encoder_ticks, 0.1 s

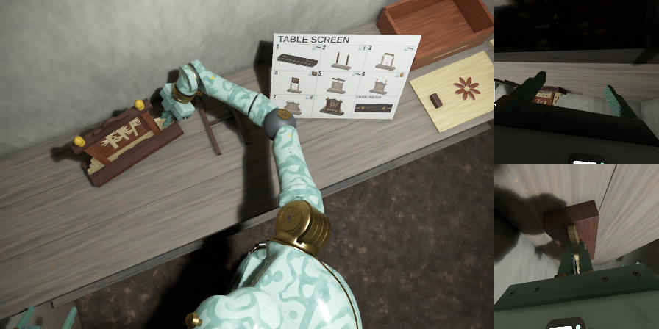R joints 56 56 -38 64 -105 87 87, 589 -412 69, 33 56 -76, -86 51 0, 9. L joints 55 42 -38 78 112 -82 -28, 607 233 71, 28 -65 -71, 92 40 0, 110. Torso joints 288. Base. Camera 152 -110 1212, 11 -24 -96, -91 -42 0
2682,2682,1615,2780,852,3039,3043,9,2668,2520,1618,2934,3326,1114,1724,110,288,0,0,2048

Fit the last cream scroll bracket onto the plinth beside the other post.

2681,2682,1615,2782,852,3038,3045,34,2668,2520,1618,2934,3327,1114,1724,110,288,0,0,2048
